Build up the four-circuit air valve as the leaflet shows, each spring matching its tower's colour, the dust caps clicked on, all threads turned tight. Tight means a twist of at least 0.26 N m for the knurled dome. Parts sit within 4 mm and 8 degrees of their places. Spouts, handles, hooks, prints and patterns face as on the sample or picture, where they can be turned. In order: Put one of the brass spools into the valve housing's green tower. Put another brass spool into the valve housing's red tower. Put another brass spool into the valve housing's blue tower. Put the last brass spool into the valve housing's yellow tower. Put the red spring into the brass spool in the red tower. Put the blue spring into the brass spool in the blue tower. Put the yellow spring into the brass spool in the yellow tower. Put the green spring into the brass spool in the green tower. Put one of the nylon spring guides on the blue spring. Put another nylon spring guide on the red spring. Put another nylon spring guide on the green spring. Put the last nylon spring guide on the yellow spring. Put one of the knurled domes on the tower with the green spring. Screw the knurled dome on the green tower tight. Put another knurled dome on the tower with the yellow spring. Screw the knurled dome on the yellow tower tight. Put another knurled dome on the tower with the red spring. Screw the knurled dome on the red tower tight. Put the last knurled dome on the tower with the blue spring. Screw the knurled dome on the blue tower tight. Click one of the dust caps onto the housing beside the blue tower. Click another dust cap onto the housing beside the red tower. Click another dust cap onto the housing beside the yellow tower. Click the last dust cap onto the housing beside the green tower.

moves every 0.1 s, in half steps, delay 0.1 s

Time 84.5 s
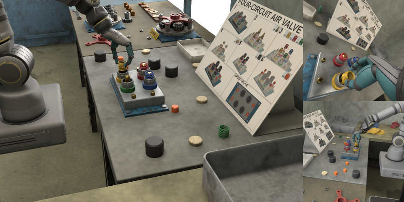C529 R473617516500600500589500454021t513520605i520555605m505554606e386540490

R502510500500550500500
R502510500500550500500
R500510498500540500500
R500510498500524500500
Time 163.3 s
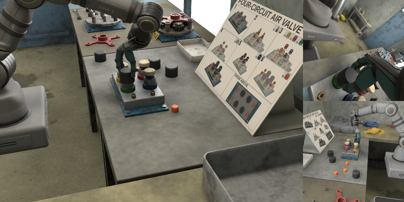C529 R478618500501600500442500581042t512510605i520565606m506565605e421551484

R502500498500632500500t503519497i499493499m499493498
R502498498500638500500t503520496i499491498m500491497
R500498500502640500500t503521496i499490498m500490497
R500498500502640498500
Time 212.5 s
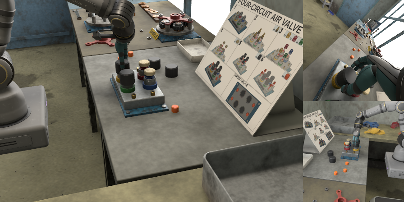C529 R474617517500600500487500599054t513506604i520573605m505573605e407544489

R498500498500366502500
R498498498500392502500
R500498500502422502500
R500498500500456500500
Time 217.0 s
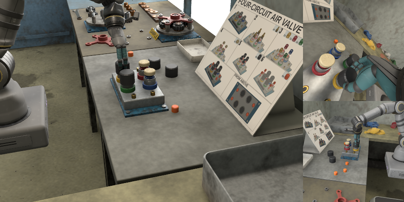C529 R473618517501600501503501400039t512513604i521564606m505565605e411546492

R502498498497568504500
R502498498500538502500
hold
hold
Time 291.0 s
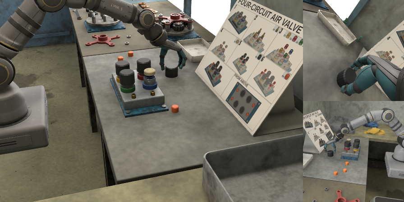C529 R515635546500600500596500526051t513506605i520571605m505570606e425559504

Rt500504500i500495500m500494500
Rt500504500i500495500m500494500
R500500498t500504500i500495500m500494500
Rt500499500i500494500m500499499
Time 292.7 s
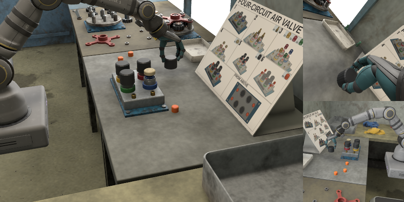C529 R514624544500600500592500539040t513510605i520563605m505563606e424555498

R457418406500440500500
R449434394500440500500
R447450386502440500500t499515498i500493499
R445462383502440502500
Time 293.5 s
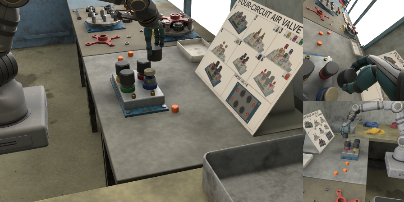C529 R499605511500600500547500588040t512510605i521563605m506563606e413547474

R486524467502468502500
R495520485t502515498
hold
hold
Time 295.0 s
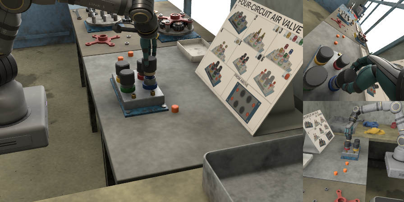C529 R495610505500600501526500597040t513510605i521563605m506563606e415549470

R500514500
R500514498
R500512498
R500512498
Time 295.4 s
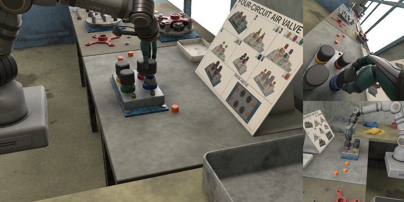C529 R495613505500600501526500597040t513510605i521563605m506563606e416549469

R500514500
R500514500
R500514500
R500514500
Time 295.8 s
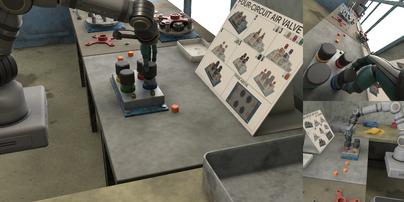C529 R495615504500600501526500597040t513510605i521563605m506563606e416550469

R502514500
R502512500
R500508500
hold
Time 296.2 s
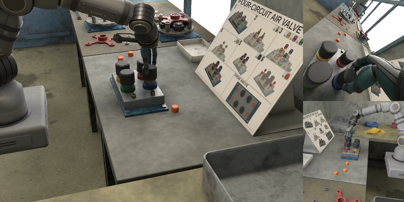C529 R495617505500600501526500597040t513510605i521562605m506563606e417550469

hold
R500504500500516500500t502518497i499493498m499491497
R502504500500536500500t502520496i499491498m499489497
R502504498498572500500t503521496
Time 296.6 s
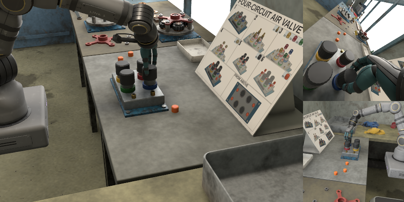C529 R495617505500600501530499595039t512510604i521562605m505562605e416550469

R502504498498602500500
R502504498500620500500
R501504496500624500500
R501504496500614500500
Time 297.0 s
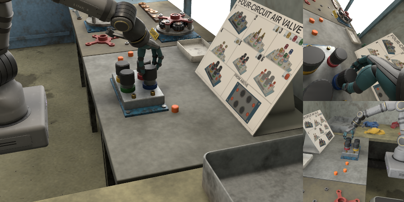C529 R496618504500600500577501564039t513510604i521562605m505562605e406544476

R500504498500602498500
R500502498502592498500e479496537
R500504500502590498500
R500504498500594500500
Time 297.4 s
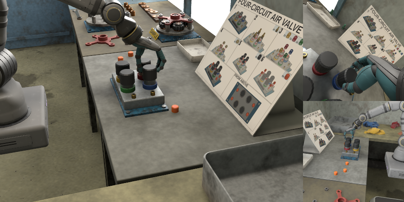C529 R496618504499600500599501510039t513511604i521563605m505563606e399541483

R502502498498600500500
R501502496498612500500
R501502496498624498500
R501502496498632498500
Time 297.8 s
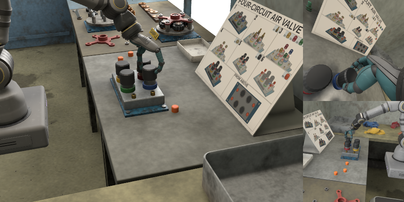C529 R496618504499600501588501453039t513511604i521563605m505563606e402542488

R500502498498634498500
R500502498498636500500
R498502498498636500500
R498502500498636502500
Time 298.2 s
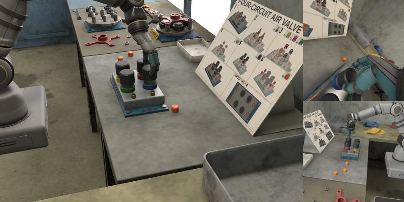C529 R496618503500600501530501405039t513511604i521562605m505563606e414548496

R498502500498630502500
R498502500500606502500
R498502500500578500500
R500502500500546500500
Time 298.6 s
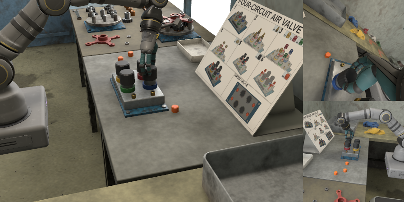C529 R495618503500600500461500408039t513511604i521562605m505563606e429561502

R500502500
Rt501520497i498491498
hold
hold
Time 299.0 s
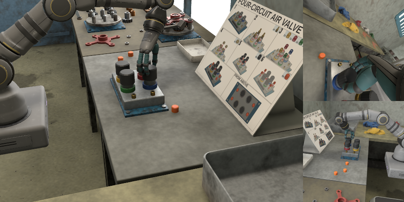C529 R495618503500600500448500414039t513511604i520562605m505563606e432566503

R500502500500498500500t501510499i500495499m500494499
R500502500500494500500t501500500i501500500m500499500
R502502500500488500500t500499500i500501500m500501500
R502502500500478500500t500499500i500502500m500502500
R502502500500458500500t500499500i500502500m500502500
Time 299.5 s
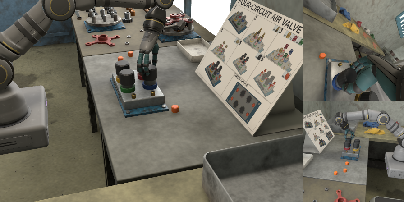C529 R495618503500600500451500413042t513509604i521564605m505564606e432565503

R502500500500436500500t500498500i500503500m500503500
R502498500500406500500t500495500i500508500m500509499
R502498498500384500500t500497500m500509499
R500498500500368500500t500499500i500504500m500505500
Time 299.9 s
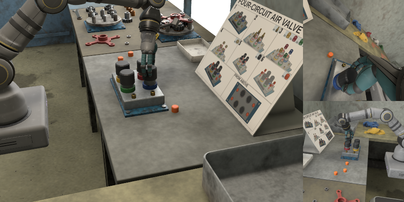C529 R496618503500600500482500402049t513507604i521568605m505569606e425558502

R500498500500362500500m501500500
R500498502500360500500i499500500
R500500502500360500500m500499500
R500500502500366500500
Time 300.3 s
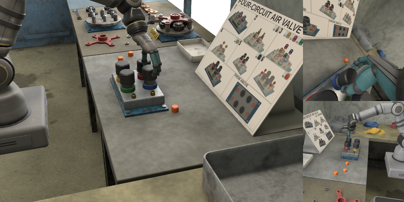C529 R496618504500600500557500418054t513505604i520572605m506573605e410546494

R500500502502372500500
R500498502502384498500
R502496500500396498500
R504496499501406496500
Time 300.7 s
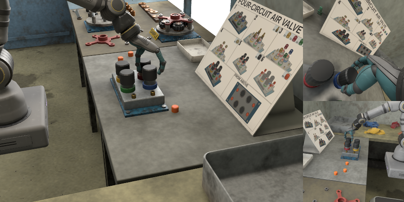C529 R495618504498600500598502481054t513506604i520572605m505573605e400542487

R505498497500408498500e512502470
R505498497500406498500
R504498499502402498500
R502496502502392498500
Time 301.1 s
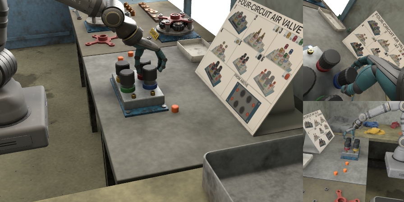C529 R495618504499600499594501534054t513506604i520572605m505573605e400542482

R502496502502378498500
R502496502502366498500
R502498500502360500500
R500500498502358500500
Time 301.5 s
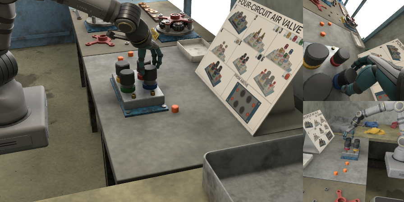C529 R495618504500600499552501586054t513506604i520572605m505573605e411546475

R499502496500358500500
R499502496500360500500
R498500498500362502500
R500500498500382502500
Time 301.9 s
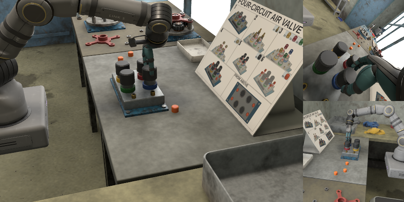C529 R495618504501600500471500596054t513506604i520572605m505573605e429559470

R500500500500410502500
R498500500500444502500
hold
R498498500498490500500
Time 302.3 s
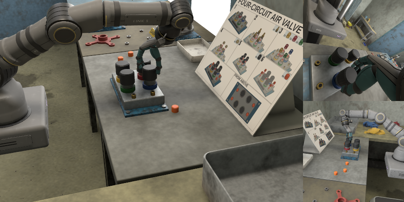C529 R495618504500600501423499564054t513506604i520572605m505573605e441573477

hold
hold
hold
R500500498500504500500t500505500i500495500m500496500
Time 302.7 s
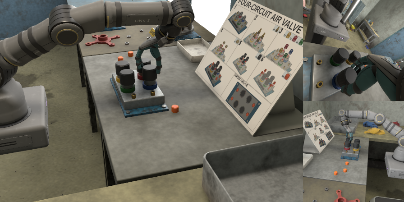C529 R495618504500600500420500560054t513506604i520572605m505573605e441574478

R502500498500508500500t500506500i500494500m500495500
R502500498500514500500m500495500
R500500500500520500500t500505500i500495500m500495500
R500500500500540500500t500504500i501500500m500495500
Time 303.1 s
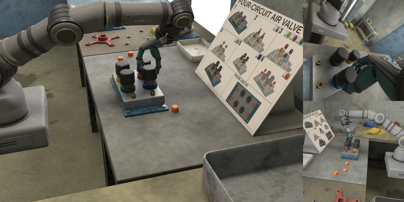C529 R495618504500600500423500564044t513511604i520567605m505568605e441573477

R500500500500562500500t500499500m500495500
R500500498502594500500t500501500i500499500m500499500
R500500498500618500500t502509499i499495500m500497499
R500498498500634500500t502517498i499492499m500494498
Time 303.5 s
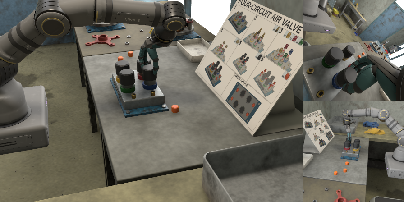C529 R496618504500600500454500589042t511510604i520566605m505565606e435566472

R500498498500640500500t503521497i499491499m500491498
R498498498502642498500m500492498
R498498500500642498500t504521496i499490499m500491498
R498500500500640498500
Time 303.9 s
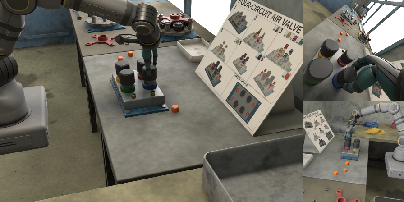C529 R496618504500600500532500595039t511513604i520565605m505564605e418550471

R498500500500636500500
R498500500500620498500t505521496
R500500500500606498500
R500498502500594498500
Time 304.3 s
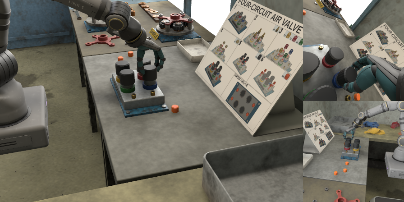C529 R496618503499600499589501546039t511513604i521565606m505564605e403542480

R499498504502588498500e479496533
R499498504500586498500
R501498504500588498500
R502498502498598500500t506519496i498489498m500490497
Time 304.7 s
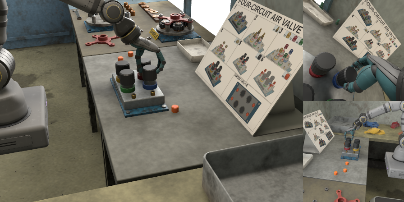C529 R495618503499600501600501496039t511513604i521565606m505565605e398541485

R504498503498614500500
R504498503496630499500
R504498503496638497500
R504498503496640497500
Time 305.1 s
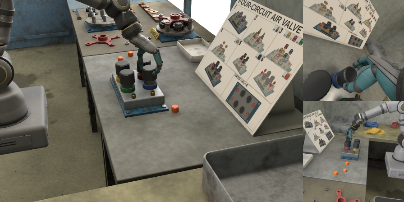C529 R495618503499600501576502435039t512512604i520565605m505564605e404543491

R504498503496642499500
R504498503498642500500
R504498503498642500500
R504498503498624500500
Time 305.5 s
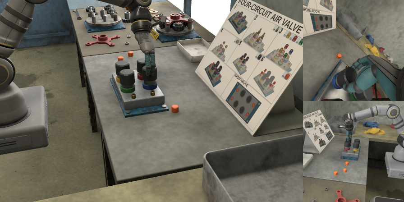C529 R495618504500600501503501400039t511512604i520564605m505563605e418552500

R504498503498596502500
R504498501500564502500
hold
R504498499500514500500
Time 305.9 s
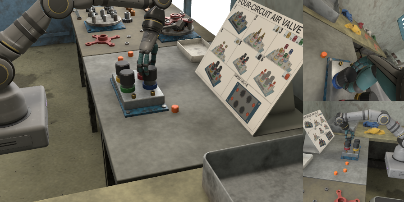C529 R495618504500600500451500413039t511513604i520565605m505564605e430565504

hold
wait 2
R502500498
hold
hold
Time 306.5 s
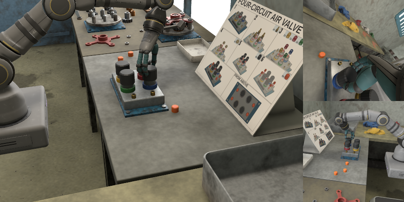C529 R495618504500600500448500414039t511513604i520565605m505564605e432566504

hold
R504498499500496500500t504513498i500494499m500494499
R504498499500494500500t501502500i500499500m500499500
R504498499500488500500t500499500i500501500m500501500
R504498499500478500500t500498500i500501500m500501500
